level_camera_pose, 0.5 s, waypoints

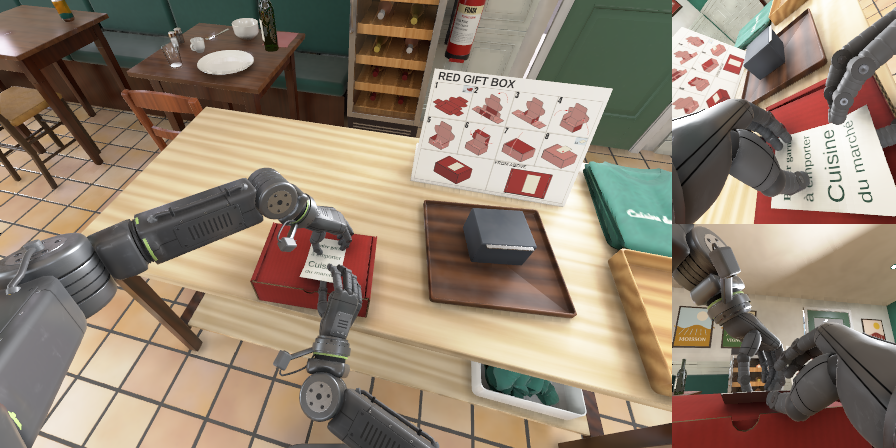R -16 528 306, -23 26 94, 54 -77 35, 24, tips 10 21 103, 18 57 106, 3 57 105, -10 55 102, -24 58 92. L -10 541 384, 0 100 1, -96 0 -27, 36, tips 15 -14 105, 18 -63 105, 4 -62 105, -11 -64 102, -23 -66 92. Base. Head 0 50. Camera 1417, 0 77 64, 100 0 0
R496632327477526594554423535024t500500500i500500500m500500500r500500500l500500500 L497635346500600501404500473036t500500500i500500500m500500500r500500500l500500500 B500500500 E500500

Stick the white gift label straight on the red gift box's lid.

R496632326477526594554424535038t505487501i500502500m500501500r499504500l501503499 L497637346500600500404500472040t503502501i500499500m500496502r500501500
